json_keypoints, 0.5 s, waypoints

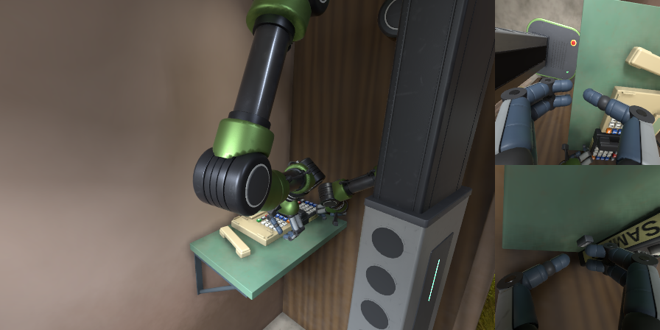R 327 -306 819, 61 -36 -70, 62 77 14, 20, tips 0 -19 130, 12 18 131, -12 18 131. L 197 96 928, 0 0 -100, 99 15 0, 14, tips 0 16 130, 12 -15 131, -12 -14 130. Base. Camera -318 615 1392, 77 -56 -30, -59 -81 0
{"right": {"points": [254.0, -262.6, 903.6, 314.6, -321.9, 816.4, 339.6, -290.8, 821.8], "thumb": [0.0, -19.1, 129.6], "index": [11.5, 18.3, 130.9], "middle": [-11.5, 18.2, 130.7]}, "left": {"points": [197.8, 96.6, 1047.6, 214.2, 98.7, 927.5, 180.7, 93.6, 927.7], "thumb": [0.0, 16.3, 130.0], "index": [11.5, -14.8, 130.9], "middle": [-11.5, -14.4, 130.2]}, "base": [0.0, 0.0, 0.000]}

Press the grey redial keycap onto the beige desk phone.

{"right": {"points": [251.1, -262.1, 899.5, 311.8, -321.3, 812.2, 336.9, -290.1, 817.9], "thumb": [0.0, -18.7, 129.8], "index": [11.5, 17.9, 130.6], "middle": [-11.5, 18.3, 130.6]}, "left": {"points": [197.6, 96.6, 1047.6, 214.2, 98.7, 927.6, 180.1, 93.4, 927.7], "thumb": [0.0, 16.5, 130.7], "index": [11.5, -14.7, 130.9], "middle": [-11.5, -14.7, 130.4]}, "base": [0.2, 0.0, 0.000]}
